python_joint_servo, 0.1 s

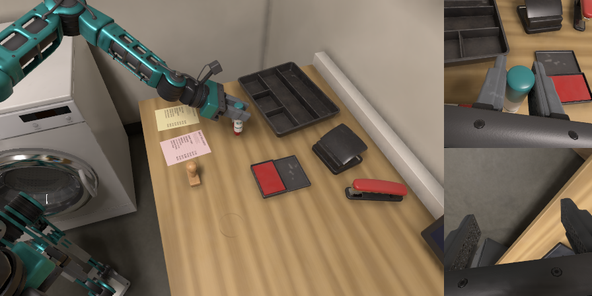R joints 101 4 -84 86 -80 97 -97, 406 58 256, 0 0 -100, 0 100 0, 94. L joints 53 101 -80 102 16 -30 -88, 439 638 152, 73 46 -50, 53 -85 0, 28. Torso joints 136. Camera 676 112 731, -31 53 -79, 88 48 -3
right.servo_j([1.759, 0.075, -1.466, 1.495, -1.391, 1.701, -1.700])
right.gripper.move(0.094)
left.servo_j([0.926, 1.755, -1.388, 1.772, 0.274, -0.516, -1.540])
left.gripper.move(0.028)
torso.move(0.136)

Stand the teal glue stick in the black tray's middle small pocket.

left.servo_j([0.900, 1.711, -1.357, 1.620, 0.345, -0.543, -1.550])
left.gripper.move(0.023)
